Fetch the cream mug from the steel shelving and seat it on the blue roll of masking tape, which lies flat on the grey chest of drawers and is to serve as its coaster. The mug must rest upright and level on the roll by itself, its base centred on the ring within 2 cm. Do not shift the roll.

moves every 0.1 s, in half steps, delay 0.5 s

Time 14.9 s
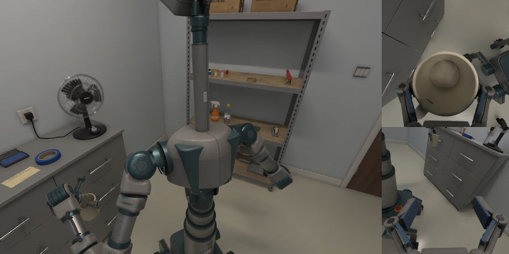C529 R545671484408523469463466586096e618667424 L381679389499588548600500502077e439668318

L448420547e416438531
L451422553e420432535
L452422557
L457424562
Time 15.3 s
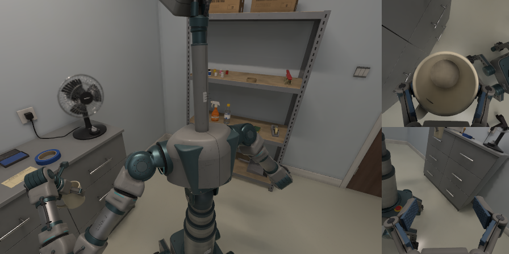C529 R544671484408523469463466586096e618667424 L367662393499588547600499503077e417656316

L458426566501498501500
L462430570
L465432570
L471440565
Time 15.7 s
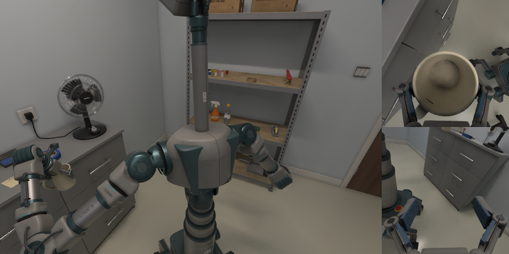C529 R544671484408523469463466586096e618667424 L354643406499588547600500503077e394636324

L476450556
L485462542
L491472528500498503500
L497484514
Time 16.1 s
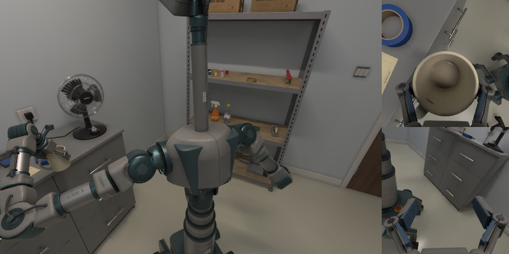C529 R544671484408523469463466586096e618667424 L345629421499588547600499504077e381615333

L500490503501500501500
hold
hold
hold
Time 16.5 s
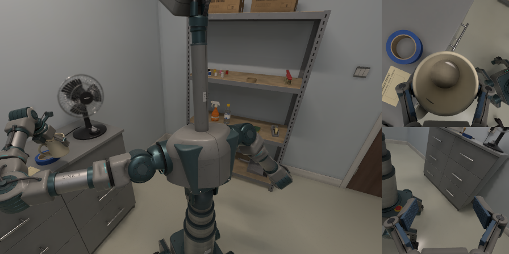C529 R544671484408523469463466586096e618667424 L341622431499588547600500504077e378600338

hold
L506494500
L507494499
hold
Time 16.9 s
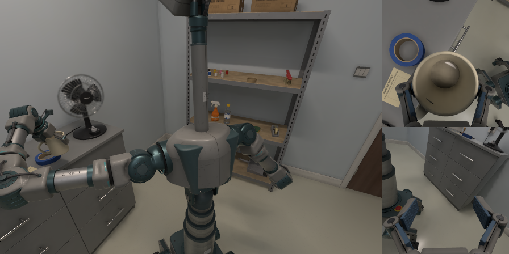C529 R544671484408523469463466586096e618667424 L340621432498588547600500504077e378597339

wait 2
L486496503
L465498506
L448502509
L436506509
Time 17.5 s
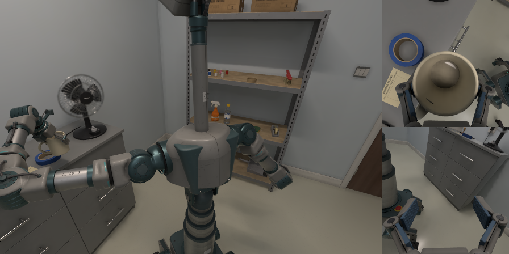C529 R544671484408523469463466586096e618667424 L341621432498588547600500504077e378598339

L426510510
L422516511
L425522511
L431528512
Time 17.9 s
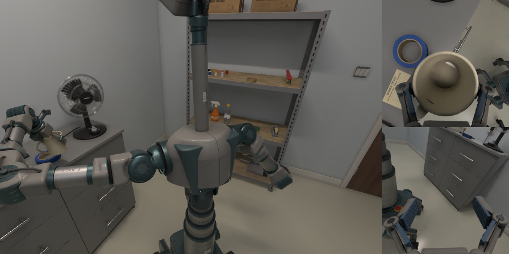C529 R544671484408523469463466586096e618667424 L334622434499588547600500504077e377592343

L447530512
L464530512
L481522510
L494514508
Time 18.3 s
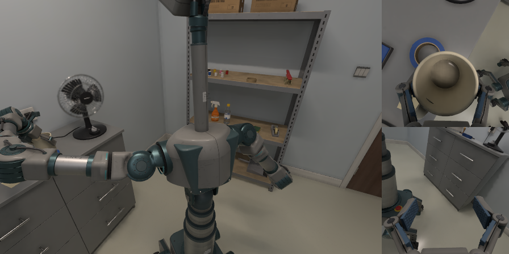C529 R544671484408523469463466586096e618667424 L317627437499588547600499504078e375584355

L503504503
L504498499
hold
hold
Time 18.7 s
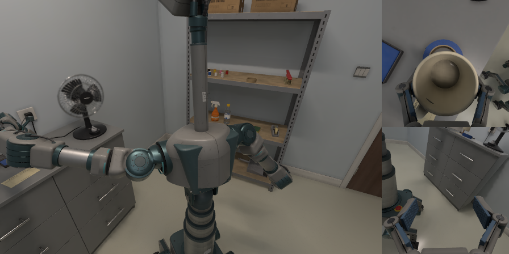C529 R544671484408523469463466586096e618667424 L308634439499588547600499504078e374584365

hold
L503494503
L504494507
L504494510
L503492509
